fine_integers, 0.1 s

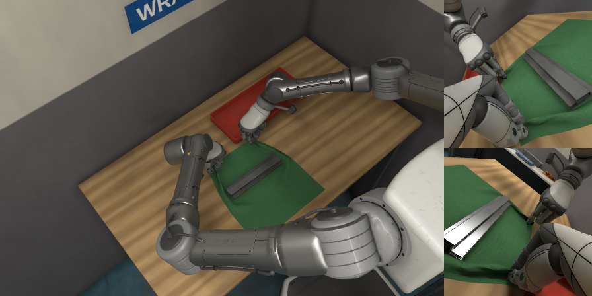R 632 60 16, 0 2 -100, -13 99 2, 0, tips 17 41 134, 18 54 135, 7 47 70, -11 45 62. L 604 227 16, 0 -2 -100, -13 99 -2, 0, tips 16 -37 134, 19 -52 135, 7 -48 68, -11 -46 60. Base. Camera -31 541 1269, 47 -25 -85, -51 -86 -3
63190,5975,1631,2020,-31321,-300,0,1701,4142,13440,1843,5426,13533,668,4690,6976,-1064,4462,6190,60418,22731,1618,2119,-31336,254,0,1628,-3685,13432,1854,-5173,13453,714,-4820,6818,-1086,-4617,6039,0,0,0

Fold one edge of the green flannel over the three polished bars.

62790,5769,1639,2004,-31308,-315,0,2178,7760,11608,2561,1955,11476,668,4799,6772,-1063,4501,6125,59938,22827,1532,2130,-31324,287,0,2113,-7416,11671,2648,-1677,11254,713,-4771,6856,-1083,-4619,6040,-10,-12,-1
